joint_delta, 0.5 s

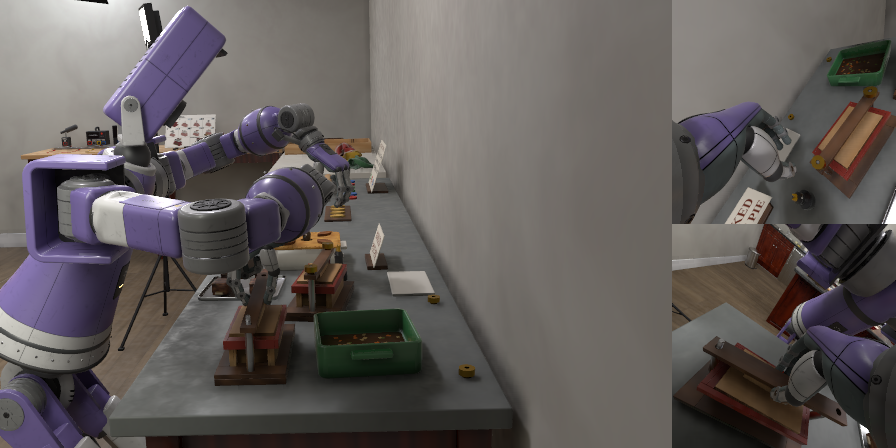R joints 113 44 -84 114 127 -106 -103, 327 -143 117, -2 0 -100, -100 1 2, 21, tips 15 23 125, 23 59 126, 6 59 125, -10 43 56. L joints 127 78 -80 113 98 -71 5, 467 282 218, -1 -1 -100, -85 53 0, 28, tips 15 -25 124, 24 -68 125, 6 -68 125, -10 -40 66. Torso joints 432. Base. Camera 486 -1320 490, -1 98 -20, 100 0 -3

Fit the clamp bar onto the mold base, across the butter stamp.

R486503495502484507492479t501515497i499494498m500496499r500499500 L500500500501500500500499t500500500i500500500m500500500r500500500 B500500500
